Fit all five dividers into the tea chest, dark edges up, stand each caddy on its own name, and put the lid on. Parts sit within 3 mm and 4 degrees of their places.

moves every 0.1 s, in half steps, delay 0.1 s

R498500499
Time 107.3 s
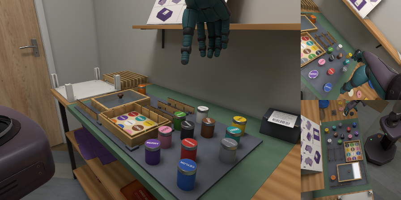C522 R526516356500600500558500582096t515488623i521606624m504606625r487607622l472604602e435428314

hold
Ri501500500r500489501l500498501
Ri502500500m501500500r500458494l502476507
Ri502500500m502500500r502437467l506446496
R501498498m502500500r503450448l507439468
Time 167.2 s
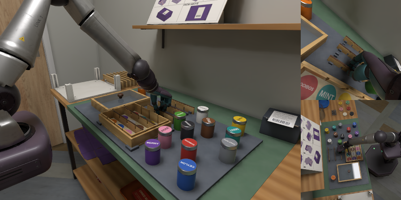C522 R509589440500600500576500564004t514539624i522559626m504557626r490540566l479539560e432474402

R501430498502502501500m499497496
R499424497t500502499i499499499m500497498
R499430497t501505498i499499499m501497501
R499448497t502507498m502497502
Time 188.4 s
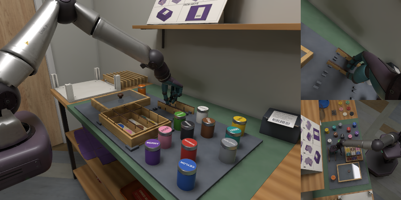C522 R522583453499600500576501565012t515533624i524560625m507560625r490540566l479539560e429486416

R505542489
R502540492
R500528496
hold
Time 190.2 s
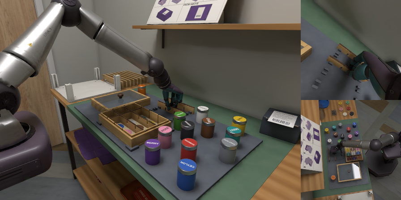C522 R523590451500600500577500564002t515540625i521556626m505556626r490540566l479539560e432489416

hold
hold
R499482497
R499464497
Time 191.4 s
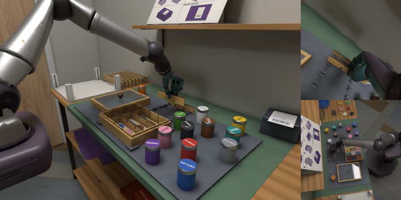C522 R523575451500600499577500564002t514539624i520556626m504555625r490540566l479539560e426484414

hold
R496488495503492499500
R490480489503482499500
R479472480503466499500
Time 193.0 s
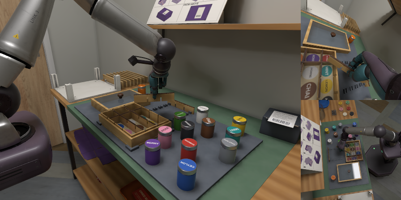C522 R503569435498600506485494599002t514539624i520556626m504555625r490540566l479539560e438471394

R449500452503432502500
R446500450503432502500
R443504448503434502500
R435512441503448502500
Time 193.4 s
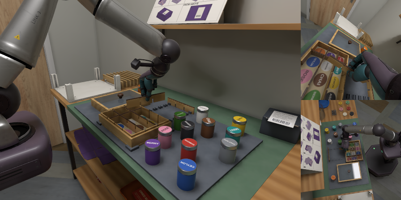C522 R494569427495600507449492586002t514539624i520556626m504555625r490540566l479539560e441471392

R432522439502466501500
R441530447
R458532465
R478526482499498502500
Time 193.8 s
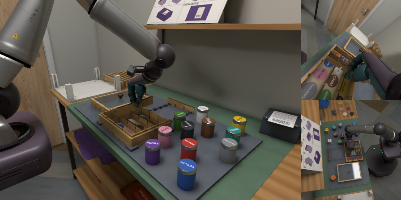C522 R484572419494600507434490575002t514539624i520556626m504555625r490540566l479539560e441470390

hold
hold
R498500496
hold
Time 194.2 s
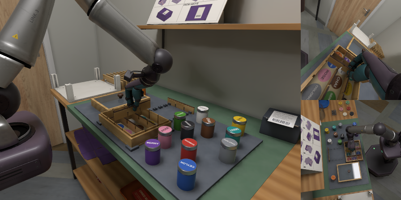C522 R483575418493600507434490574002t514539624i520556626m504555625r490540566l479539560e441470391

hold
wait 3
R502504497
R503510495
R501512498
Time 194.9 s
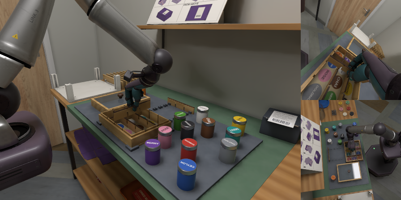C522 R483575417493600507434490574002t514539624i520556626m504555625r490540566l479539560e441470391

R497510501
R498508499
R499506497
R499506497
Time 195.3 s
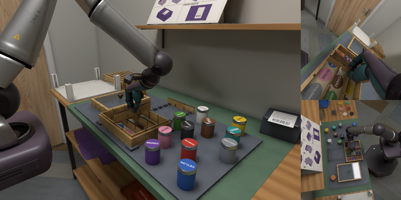C522 R483577417493600507434490574002t514539624i520556626m504555625r490540566l479539560e442471391

R497504501
R498506499
R500506496
R499506497
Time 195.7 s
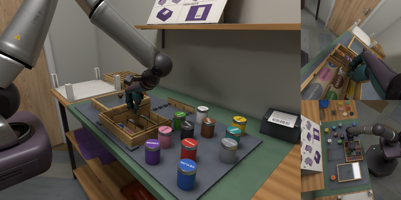C522 R483578418493600507434490574002t514539624i520556626m504555625r490540566l479539560e442471392

R498504499
R498502499
R502502497
R502500497
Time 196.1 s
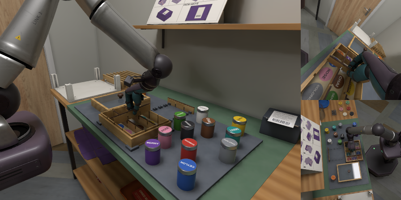C522 R483579417493600507434490574002t514539624i520556626m504555625r490540566l479539560e443472392

R501500498
hold
hold
hold
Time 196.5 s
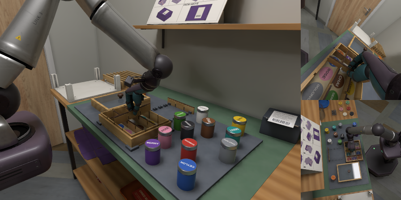C522 R483579417493600507434490574002t514539624i520556626m504555625r490540566l479539560e443472392

hold
hold
R499496497494498499500
R501496498488498500500
R499496502
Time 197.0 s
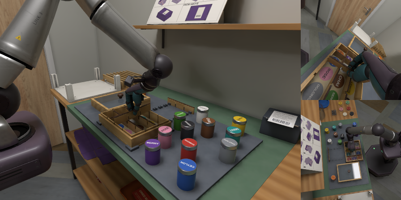C522 R483579417493600505433491574002t514539624i520556626m504555625r490540566l479539560e443472392

R495498504493500500500
R497500501
R500500496
R500500496
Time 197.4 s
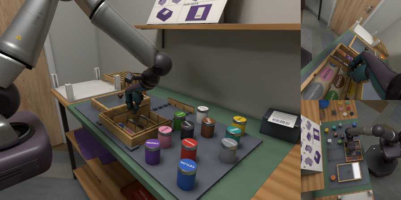C522 R483579418493600501433494574002t514539624i520556626m504555625r490540566l479539560e442472393

R497498501
R497498501
R498498499
hold
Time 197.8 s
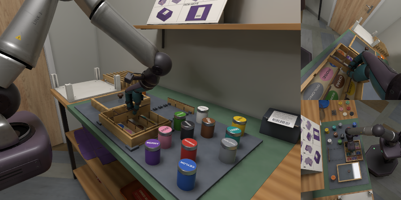C522 R482579418493600501433495574002t514539624i520556626m504555625r490540566l479539560e442472393

hold
hold
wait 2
R499500497502500501500
R499502494503500502500
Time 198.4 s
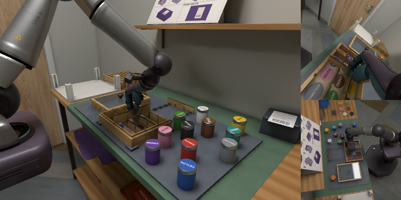C522 R483579418493600501433495574002t514539624i520556626m504555625r490540566l479539560e442472393

R499504494
R500504496502500504500
R499504497500498504500
R501504498
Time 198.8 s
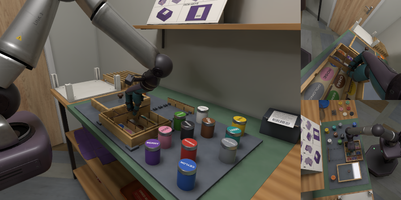C522 R483580417492600503433493574002t514539624i520556626m504555625r490540566l479539560e443472393

R500504500
R500504500
R500506500
R501510498
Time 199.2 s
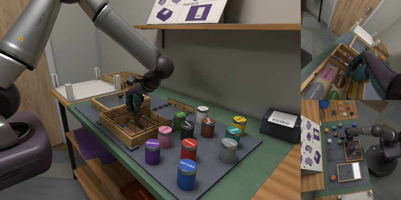C522 R483581417490600502433492574002t514539624i520556626m504555625r490540566l479539560e444474394

R499512497
R499514497
R499514497
R499514497
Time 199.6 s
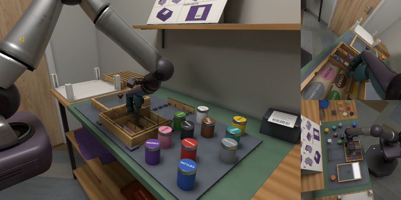C522 R483583417490600502433492574002t514539624i520556626m504555625r490540566l479539560e445474395

R499514497
R499514497
R499514497
R501514498
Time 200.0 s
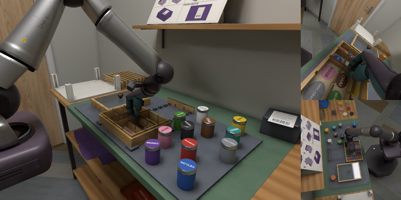C522 R483585417490600502433492574002t514539624i520556626m504555625r490540566l479539560e446476395

R501514498t499501500i501500499m501501501
R501514498t499501501i502500499
R499512497t499502501m502502501
Rt500503500m501500500
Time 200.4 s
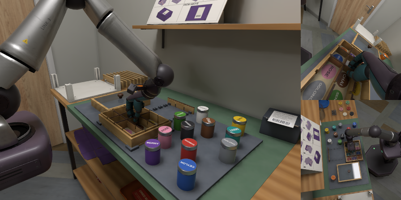C522 R483588417490600502433492574003t514538625i522557625m504556626r490540566l479539560e447477396

Rt501504499i500497499
R498500499t501504498i498495499m499499499
hold
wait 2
Rt500501500i500499500
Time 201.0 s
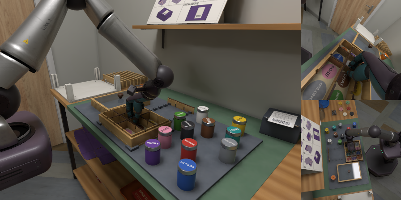C522 R483588417490600502433492574003t513538625i521557626m504556625r490540566l479539560e447478396

Rt500501500i501500500
Rt500499500i500501500m500501500
R501494498t500497500i499503500m500504500
R502478501t500496500i499504500m500505500
R509458505500504500500t500495500m500502500
R527442521498516499500t501497500i502501500m501500500
R545438537498532499500
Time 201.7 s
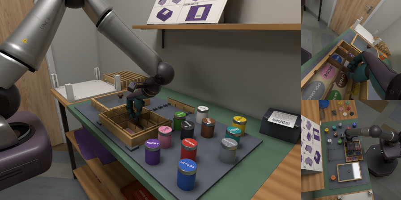C522 R484585418490600502433492574012t513534625i520560626m504560625r490540566l479539560e446476396

R562448552497548498500i502500500m501500500
R568466558497560498500
R571480560497568498500t501500500i501500500m501501500
R569490559498570496500
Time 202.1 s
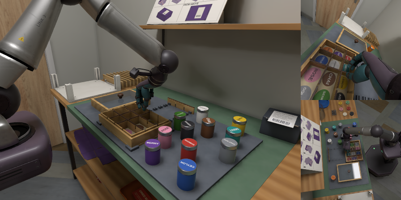C522 R493577426492600502454495589012t514533625i523560626m506560625r490540566l479539560e444474395

R568496558498572496500
R565498554498572496500
R564500553498572496500
R564500553496572495500
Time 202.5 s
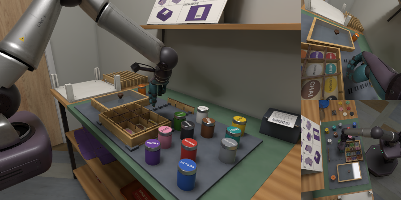C522 R504576436494600503492497600013t515533625i523560626m506561625r490540566l479539560e442475398

R562500555496572495500
R564498556496572495500
R566498557498572496500
R568500558496572495500
